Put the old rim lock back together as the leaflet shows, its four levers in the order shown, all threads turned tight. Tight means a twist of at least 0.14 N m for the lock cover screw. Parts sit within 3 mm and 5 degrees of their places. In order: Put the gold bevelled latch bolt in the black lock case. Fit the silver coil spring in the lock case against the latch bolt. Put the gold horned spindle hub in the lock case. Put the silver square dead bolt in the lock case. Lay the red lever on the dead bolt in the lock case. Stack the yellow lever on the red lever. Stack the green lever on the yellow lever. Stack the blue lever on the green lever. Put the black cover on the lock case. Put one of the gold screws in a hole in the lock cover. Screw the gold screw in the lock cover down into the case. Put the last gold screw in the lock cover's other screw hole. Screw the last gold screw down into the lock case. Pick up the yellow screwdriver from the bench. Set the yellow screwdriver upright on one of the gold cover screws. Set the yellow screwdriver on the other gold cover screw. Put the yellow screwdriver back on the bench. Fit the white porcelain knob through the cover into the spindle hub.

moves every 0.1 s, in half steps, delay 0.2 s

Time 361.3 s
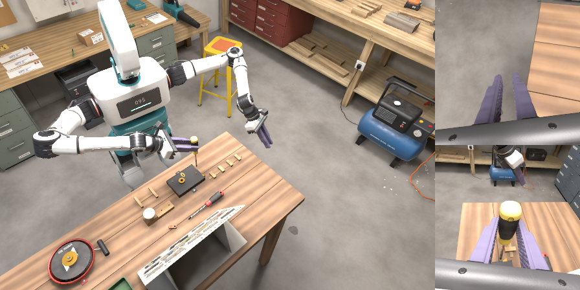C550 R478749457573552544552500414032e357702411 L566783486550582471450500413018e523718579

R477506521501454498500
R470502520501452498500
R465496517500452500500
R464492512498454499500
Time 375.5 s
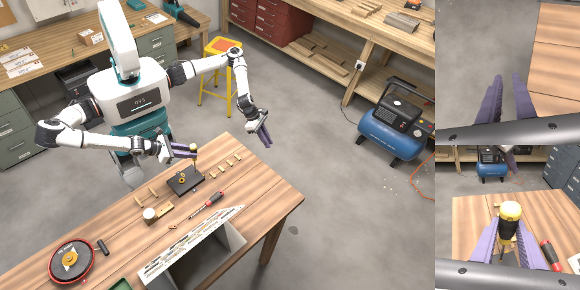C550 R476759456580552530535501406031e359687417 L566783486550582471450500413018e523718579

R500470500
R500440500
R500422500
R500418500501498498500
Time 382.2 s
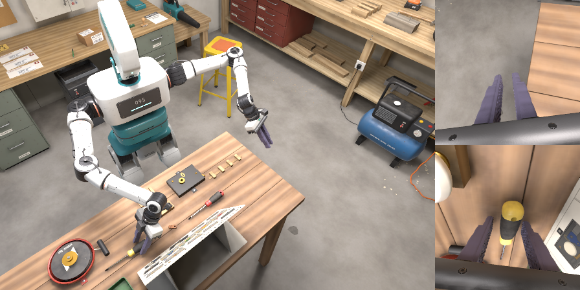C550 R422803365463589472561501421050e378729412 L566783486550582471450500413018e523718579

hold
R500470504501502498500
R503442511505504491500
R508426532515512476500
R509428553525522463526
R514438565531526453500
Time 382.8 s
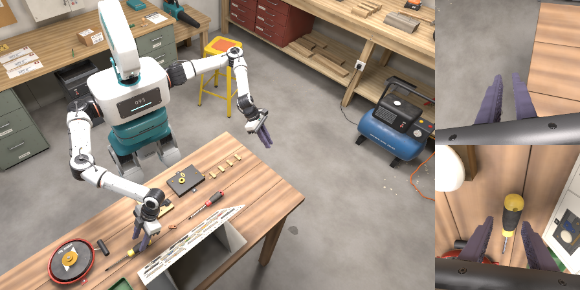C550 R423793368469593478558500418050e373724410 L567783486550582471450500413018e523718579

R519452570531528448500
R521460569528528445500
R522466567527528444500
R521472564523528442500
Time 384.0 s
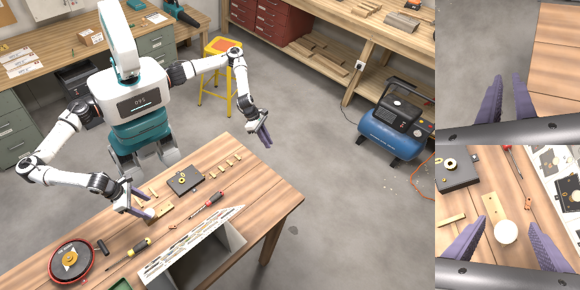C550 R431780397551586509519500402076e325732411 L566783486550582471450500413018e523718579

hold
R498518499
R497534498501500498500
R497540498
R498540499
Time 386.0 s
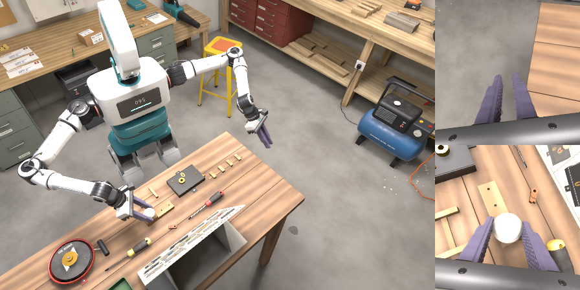C550 R431793397551585510519500402049e324737412 L566783486550582471450500413018e523718579

R517438523
R532446550e517476491
R545464568
R552480579
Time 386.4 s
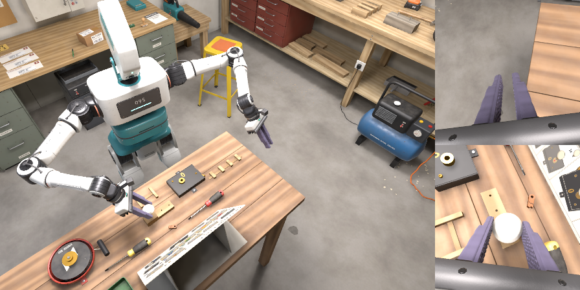C550 R433783401551585510518500402049e326732411 L566783486550582471450500413018e523718579

R554490585
R554496585
R554498585
R554502585
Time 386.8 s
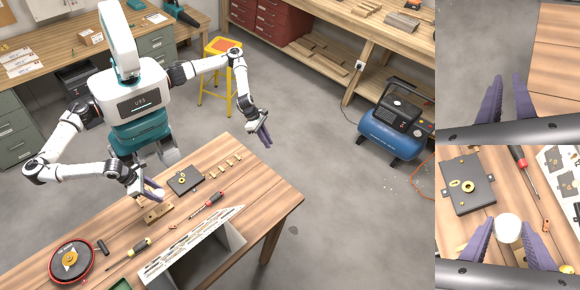C550 R444779418551585510518500402049e337731408 L566783486550582471450500413018e523718579

R554506585
R551512581
R540522563
R529530543
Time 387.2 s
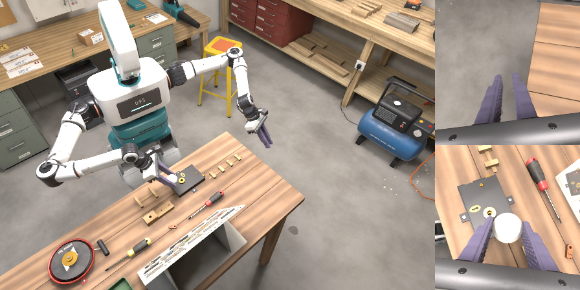C550 R456780436551585510519500402049e352732407 L566783486550582471450500413018e523718579

R514520524
hold
hold
hold
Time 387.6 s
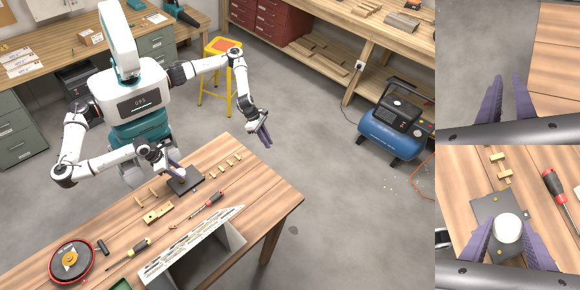C550 R461785445551585510518500402049e358734407 L566783485550582471450500413018e523718579

hold
R499502497
R500506496e494498499
R499514497e496500500
R498520499
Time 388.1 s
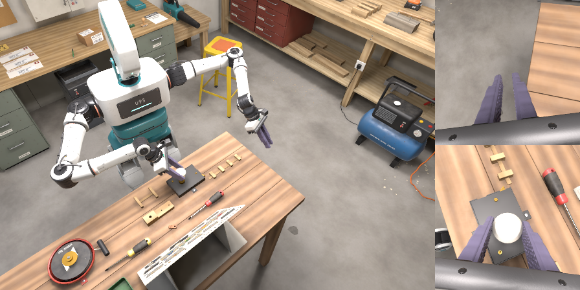C550 R461785444551585510519501402049e357734407 L566783486550582471450500413018e523718579

R500524500
R500522500
R499514502
hold
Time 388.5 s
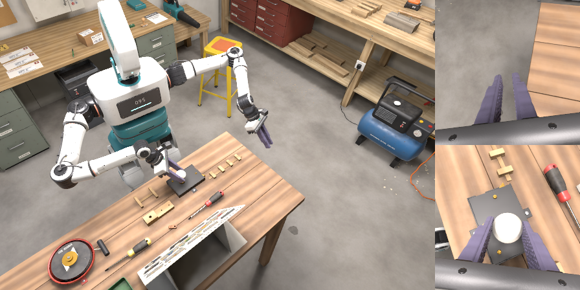C550 R461790444551585510519501402049e357736408 L566783486550582471450500413018e523718579

R500500500
hold
hold
R500506500
R500510500
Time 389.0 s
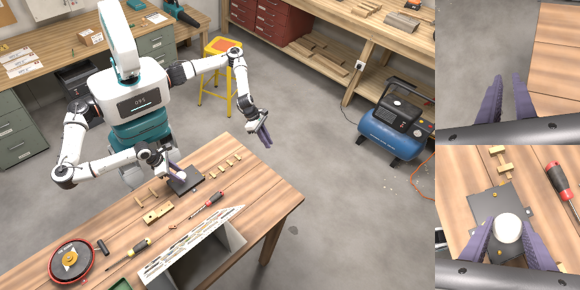C550 R461791444551585510519500402049e357737408 L566783486550582471450500413018e523718579

R500508500
hold
hold
R500504500502500501513
hold
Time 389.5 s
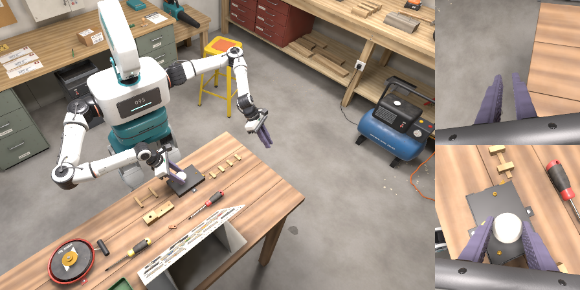C550 R461792444552585510519500402049e357737408 L566783486550582471450500413018e523718579

hold
hold
hold
hold
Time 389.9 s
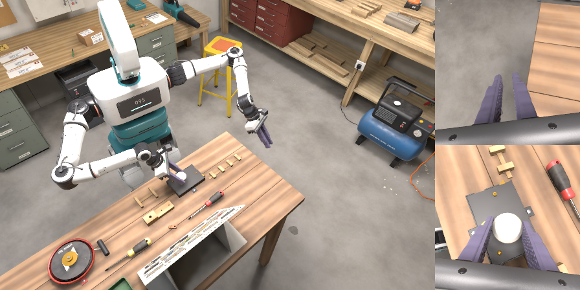C550 R461792444551585511519501402062e357738408 L566783486550582471450500413018e523718579

hold
hold
R500464500
R500428500
R500406500
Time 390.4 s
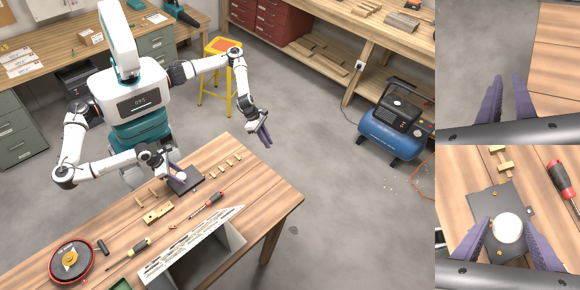C550 R461787444551585511519501402062e357736408 L566783485550582471450500413018e523718579

R500398500
R500392500
R500392500e512440502
R502392501e511438504
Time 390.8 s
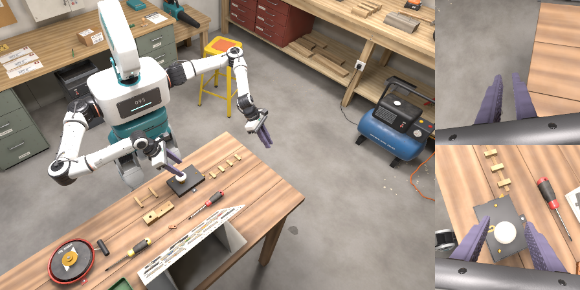C550 R461768444551585511519501402062e359726407 L566783486550582471450500413018e523718579

R502392501
R500392500
R501394498
R502400501
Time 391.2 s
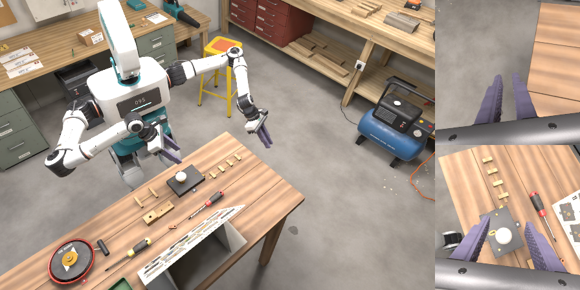C550 R461744444551585511519501402062e362713408 L566783486550582471450500413018e523718579

R502420501
R500494500
R501570498
R499608497
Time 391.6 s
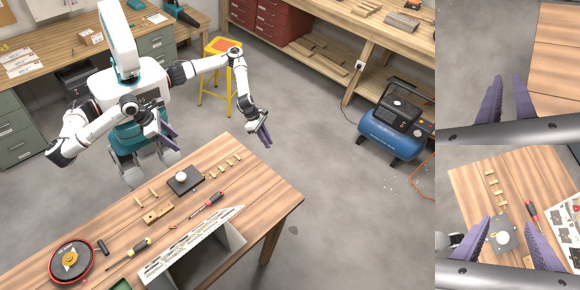C550 R461730444551585511519501402062e364706410 L566783486550582471450500413018e523718579

R499610497
R499610502
R500608500
R500596500e489542496
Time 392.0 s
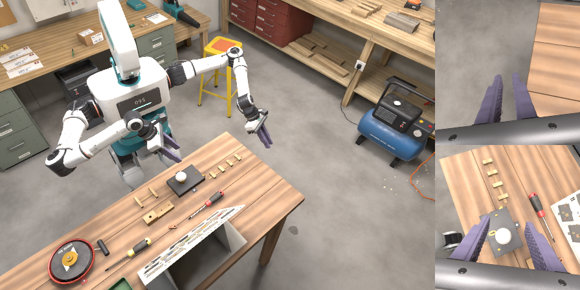C550 R461757444551585511519501402062e361718408 L566783486550582471450500413018e523718579

R498576499 Le500500500
R499544502
hold
hold
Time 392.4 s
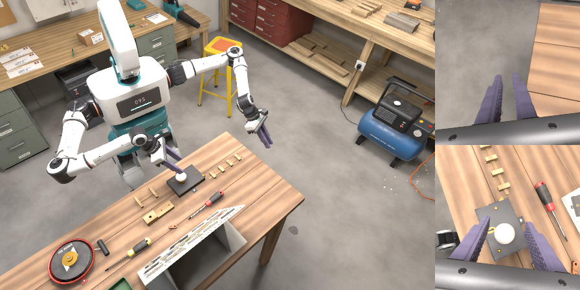C550 R461770444551585511519501402062e359727407 L566783486550582471450500413018e523718579

hold
R478486486
R454472468
R434460454
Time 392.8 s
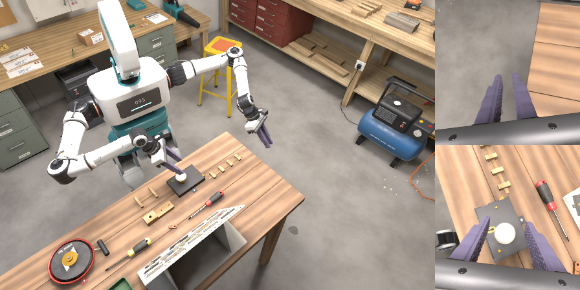C550 R459769443551585511519501402062e357726407 L567783486550582471450500413018e523718579

R424454447e413482504
R421452445e410482510
R423452446e419484514
R432458453
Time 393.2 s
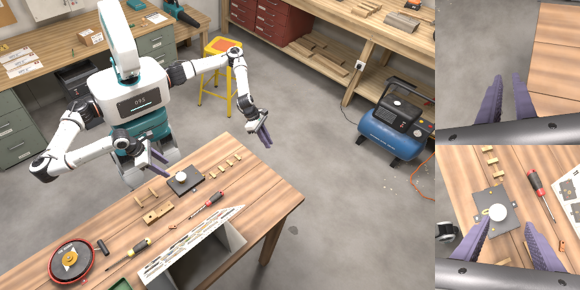C550 R444760432552585511519501402062e338723408 L566783485550582471450500413018e523718579

R447468464
R470482479
hold
hold
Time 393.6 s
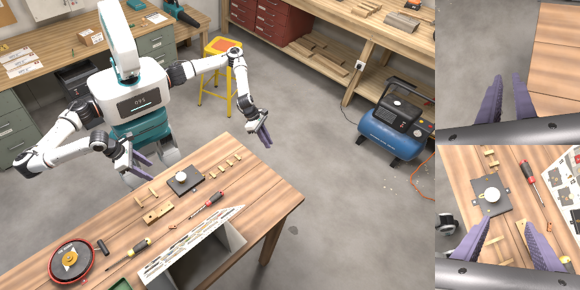C550 R432752424552585511519501402062e327722411 L566783486550582471450500413018e523718579

hold
hold
hold
hold
